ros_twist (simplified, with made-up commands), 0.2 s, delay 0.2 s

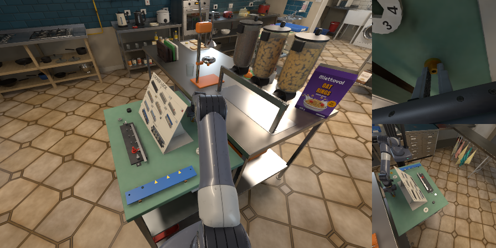R 724 -264 23, 38 -7 -92, 17 98 0, 15. Base. Camera 18 117 693, 67 -31 -67, -42 -91 0

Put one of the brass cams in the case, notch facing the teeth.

twist: {linear: {x: 0.000, y: 0.002, z: 0.150}, angular: {x: 0.00, y: 0.00, z: 0.00}}
gripper: {position: 0.000}
cmd_vel: {linear: {x: 0.000, y: 0.000}, angular: {z: 0.00}}
